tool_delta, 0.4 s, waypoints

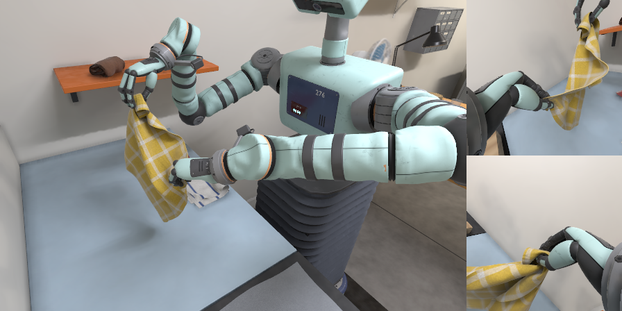R -214 249 602, -23 92 -32, -66 -39 -65, 0, tips 14 36 102, 18 48 104, 3 47 104. L -97 363 475, -35 79 51, 93 24 26, 0, tips 12 -33 106, 17 -42 105, 4 -40 106. Base. Camera 1414, 2 53 85, 100 -3 0

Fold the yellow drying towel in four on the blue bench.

R487484514499503496500t501506498i500494498m500499499 L504493464503478511500t502484494i500510496m500505497 B500500500
